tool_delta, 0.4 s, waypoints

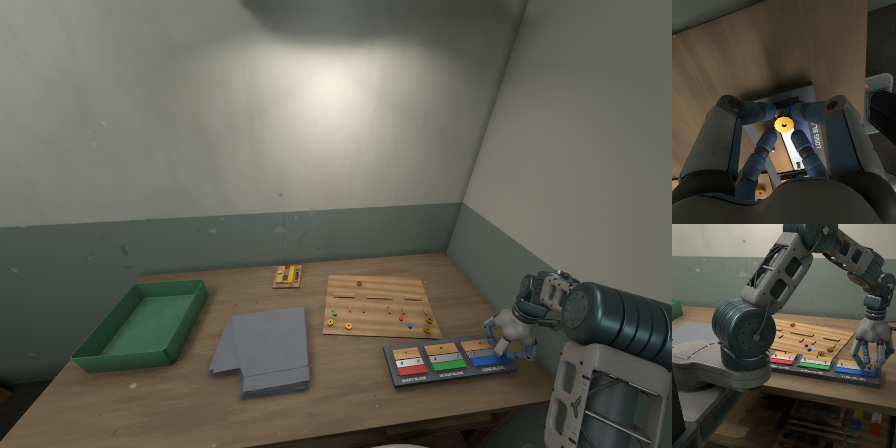R 533 714 408, 0 100 0, -81 0 -59, 34, tips 0 -27 157, 26 0 157, 0 26 157, -27 0 157. Base. Camera 773, 0 52 85, 100 0 0

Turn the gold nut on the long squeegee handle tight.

R500500500500500503491t500505500i495500500m500496500r504500500 B500500500
